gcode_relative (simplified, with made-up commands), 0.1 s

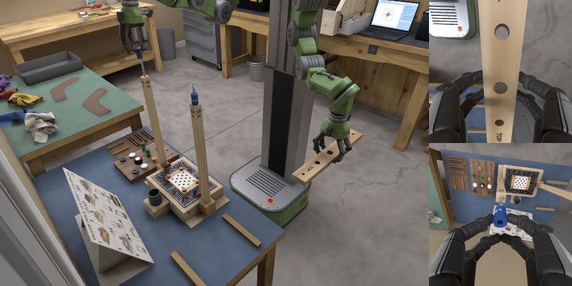R 695 -122 1299, 16 2 -99, -13 99 0, 16, tips 19 -16 147, 18 16 146, -18 6 143, -18 -7 143. L 325 517 953, 0 0 -100, 0 100 0, 47, tips 18 32 146, 18 -32 146, -18 -32 146, -18 32 146. Base. Camera 1174 908 1663, -50 -63 -60, -75 66 -6

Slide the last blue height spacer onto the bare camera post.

T1 G91 G1 X-0.3 Y-0.2 Z-2.6 A0.0 B0.0 C0.0 S1.3
T1 M100 (index) 0.0 1.0 1.0
T1 M100 (middle) 0.0 2.3 0.3
T1 M100 (ring) 0.0 -1.3 0.2
T2 G91 G1 X0.0 Y0.0 Z0.0 A0.0 B0.0 C0.0 S32.4
